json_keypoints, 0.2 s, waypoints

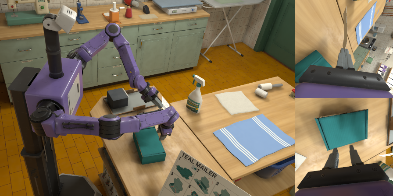R 593 -10 1012, -10 28 -95, -32 90 30, 36. L 581 216 1030, 74 -13 -66, 64 -13 75, 0. Base. Camera 495 -1104 2111, 0 79 -62, 99 7 9
{"right": {"points": [605.5, -44.3, 1126.5, 602.4, -35.5, 1003.6, 584.3, 14.8, 1020.4]}, "left": {"points": [491.5, 231.3, 1108.9, 587.3, 214.9, 1037.8, 574.4, 217.5, 1022.6]}, "base": [0.0, 0.0, 0.000]}

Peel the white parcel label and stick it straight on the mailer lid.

{"right": {"points": [604.9, -45.6, 1126.1, 601.9, -36.4, 1003.3, 583.7, 13.9, 1020.3]}, "left": {"points": [475.2, 206.9, 1101.5, 558.6, 150.6, 1035.4, 548.3, 157.4, 1019.7]}, "base": [-0.1, 0.0, 0.000]}
